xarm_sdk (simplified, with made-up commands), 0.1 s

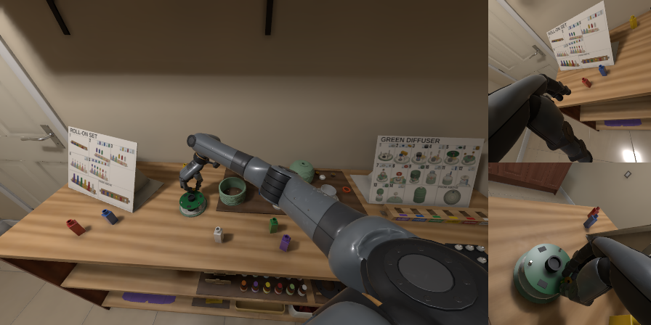R 679 -51 68, -1 0 -100, 1 100 0, 9, tips 17 32 123, 24 57 124, 6 57 124, -14 43 56. L 427 428 291, -1 1 -100, -100 0 1, 96, tips 17 13 122, 29 -106 123, 6 -107 125, -18 -107 121. Base. Head -25 38. Camera 128 -37 612, 71 -33 -62, -43 -90 0
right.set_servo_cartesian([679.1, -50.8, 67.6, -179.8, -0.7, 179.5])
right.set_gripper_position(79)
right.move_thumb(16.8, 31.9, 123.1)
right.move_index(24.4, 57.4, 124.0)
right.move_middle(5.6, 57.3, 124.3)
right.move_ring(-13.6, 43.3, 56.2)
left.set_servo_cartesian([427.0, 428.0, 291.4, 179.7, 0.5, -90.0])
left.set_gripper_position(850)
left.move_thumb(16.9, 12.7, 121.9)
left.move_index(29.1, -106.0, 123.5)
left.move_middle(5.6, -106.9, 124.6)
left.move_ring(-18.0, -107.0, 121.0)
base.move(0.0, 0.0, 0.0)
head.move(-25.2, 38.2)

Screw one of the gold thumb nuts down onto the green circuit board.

right.set_servo_cartesian([679.1, -52.6, 68.3, -179.8, -0.7, 179.5])
right.set_gripper_position(0)
right.move_thumb(17.9, 40.9, 121.1)
right.move_index(24.4, 53.9, 123.0)
right.move_middle(5.6, 52.8, 122.3)
right.move_ring(-13.4, 42.7, 56.6)
left.set_servo_cartesian([427.0, 427.9, 291.6, 179.7, 0.6, -90.0])
head.move(-25.1, 38.2)
